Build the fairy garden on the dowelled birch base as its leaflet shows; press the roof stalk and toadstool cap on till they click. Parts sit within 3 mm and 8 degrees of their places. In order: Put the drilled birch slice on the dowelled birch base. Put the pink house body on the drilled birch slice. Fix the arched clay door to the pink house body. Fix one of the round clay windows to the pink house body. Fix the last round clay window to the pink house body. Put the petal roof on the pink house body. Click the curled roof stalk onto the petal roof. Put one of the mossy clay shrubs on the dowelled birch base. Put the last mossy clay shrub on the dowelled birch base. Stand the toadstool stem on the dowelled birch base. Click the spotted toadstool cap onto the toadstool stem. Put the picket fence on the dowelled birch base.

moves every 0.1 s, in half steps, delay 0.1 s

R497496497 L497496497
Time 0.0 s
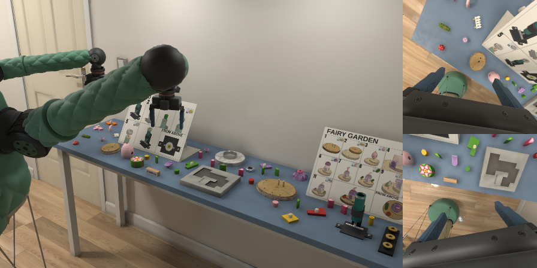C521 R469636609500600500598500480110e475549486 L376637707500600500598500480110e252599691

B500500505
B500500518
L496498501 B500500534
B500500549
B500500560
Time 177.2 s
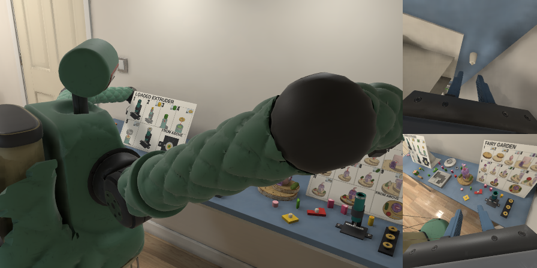C521 R608607486492570571599500511035e533539351 L435687761561572468547500588031e354622664

hold
hold
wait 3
L499506496
L497514497
L499520498
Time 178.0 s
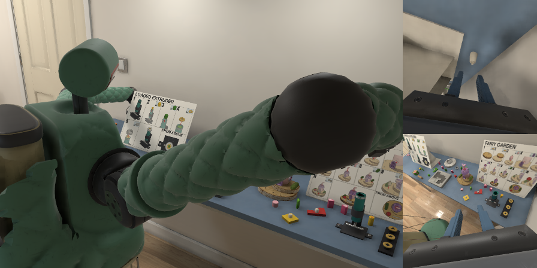C521 R608607486492570571599500511035e533539351 L435688761561572468547500588031e354622664

L499522498
L500522497
L499520496
L499520496
L500520497
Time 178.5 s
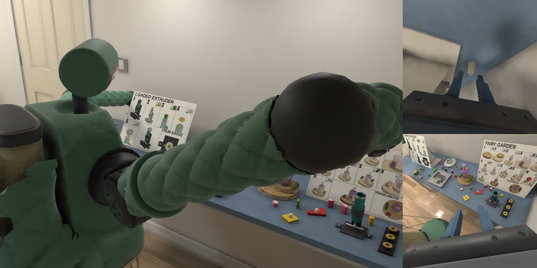C521 R608607486492570571599500511035e533538351 L435695761561572468547500588031e356625664

L500516497
L500514497
L500506497
hold
hold
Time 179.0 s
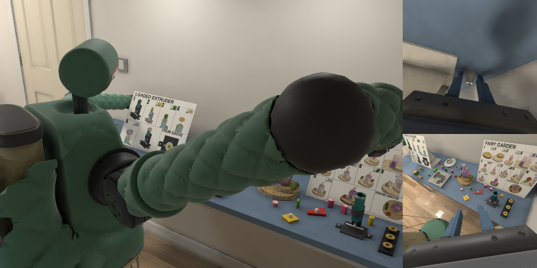C521 R608607486492570571599500511035e533539351 L435700761561572468547500588031e357628664

L499494496500500500497
hold
hold
L500496497500500500497
hold
L500496497500500500497
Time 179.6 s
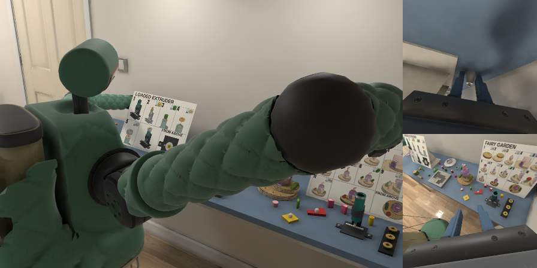C521 R608607486492570571599500511035e533539351 L435700761561572468547500588025e357628664

hold
L499494498500500500497
hold
L500494497500500500497
hold
